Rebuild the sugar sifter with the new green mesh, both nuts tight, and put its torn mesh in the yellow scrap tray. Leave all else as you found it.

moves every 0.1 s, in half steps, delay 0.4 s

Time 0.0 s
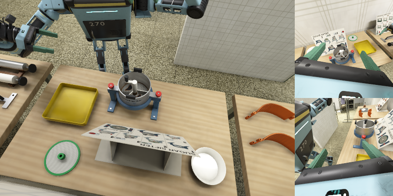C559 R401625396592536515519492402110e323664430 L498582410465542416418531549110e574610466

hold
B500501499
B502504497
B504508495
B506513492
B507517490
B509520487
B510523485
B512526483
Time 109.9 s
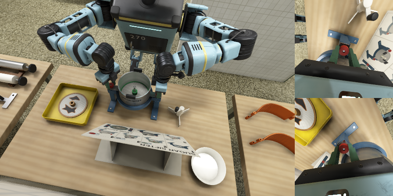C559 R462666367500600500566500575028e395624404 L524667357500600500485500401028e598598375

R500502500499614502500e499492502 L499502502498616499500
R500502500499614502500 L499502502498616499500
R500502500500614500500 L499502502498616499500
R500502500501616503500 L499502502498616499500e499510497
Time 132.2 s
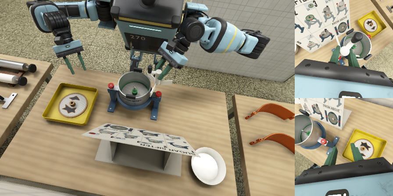C559 R429641368530579446413500451042e364623453 L511627356449580468447500585025e612603381

L477524507
L493522503
L499510502
L500504500
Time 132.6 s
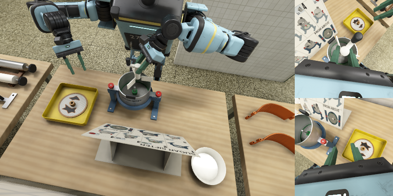C559 R429642368530579446413500451042e364623453 L493628361445580477463501593025e598602374

hold
hold
hold
hold
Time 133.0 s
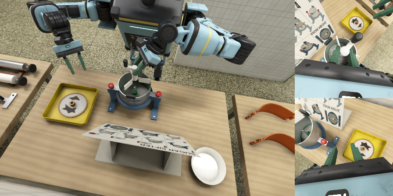C559 R429641368530579446413500451042e364623453 L492631362444580477463500593025e597603374

L500518500
L500536500
L500548500
L500550500
L500544500
L500536500
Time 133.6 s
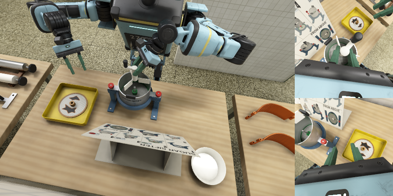C559 R429641368530579446413500451042e364623453 L492634362444580477463501593025e598605373

L500530500
L500524500
L500530500e503510499
L500538500e498512499
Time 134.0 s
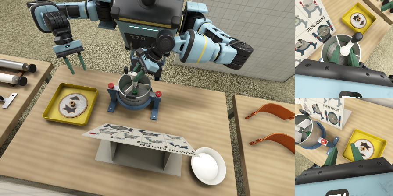C559 R429642368530579446413500451042e364623453 L492644361444580477463500593025e599610372

L500538500
L500532500
L500520500
L500510500
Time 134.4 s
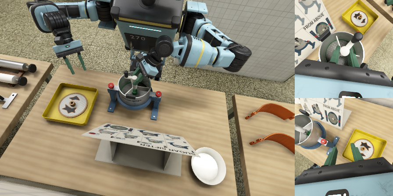C559 R429641368530579446413500451042e364623453 L492650361444580477463500593025e599613372

hold
hold
L500502500500500500523
hold
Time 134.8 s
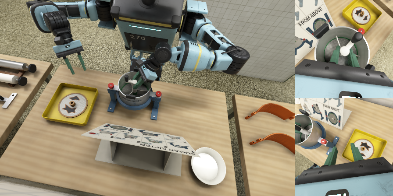C559 R429642368530579446413500451042e364623453 L491656361444580477463500593025e599616372

hold
L500500500
hold
hold
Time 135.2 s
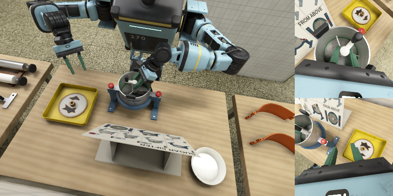C559 R429642368530579446413500451042e364623453 L492657362444580477463500593039e599616372

L500486500
L500460500
L509438501
L525430501501498498500
L555432499500492500522e547466527
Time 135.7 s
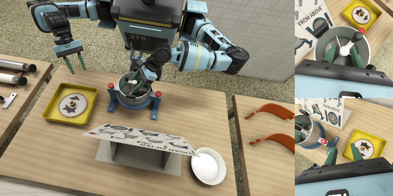C559 R429642368530579446413500451042e364623453 L492656362444580477463500593048e599616372

R500500500 L591446498499486502500e581478543
L619464498499484502500e601492561
L626476498500482500500
L626486498502482501500
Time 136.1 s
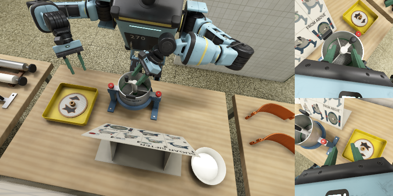C559 R429642368530579446413500451042e364623453 L497641361445580476461501592048e604609375

L621490498502482501500
L606494500500486500500
L580496500500490500500
L550498498500492500500
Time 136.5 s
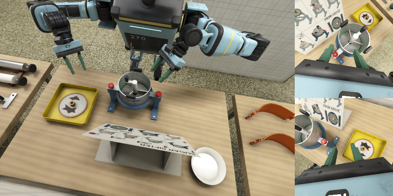C559 R429642368530579446413500451042e364623453 L524635361447579469449500586070e626610390

L524500499
L510502499
hold
hold
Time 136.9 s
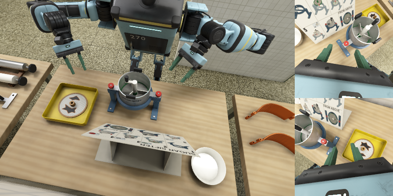C559 R429641368530579446413500451042e364623453 L542634361450578464442500581070e639614403

hold
hold
hold
hold
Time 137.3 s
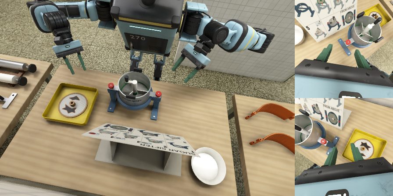C559 R429642368530579446413500451042e364623453 L543634361450579464441500581070e640614404

hold
hold
hold
hold
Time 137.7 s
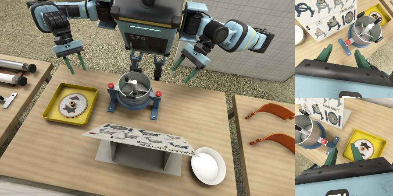C559 R429642368530579446413500451042e364623453 L543634361450579464441500581070e640614404

hold
hold
hold
hold
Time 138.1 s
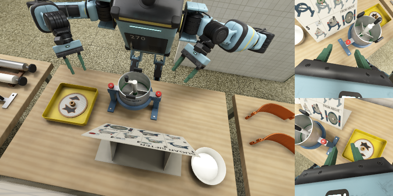C559 R429642368530579446413500451042e364623453 L543634361450579464441500581070e640614404

done
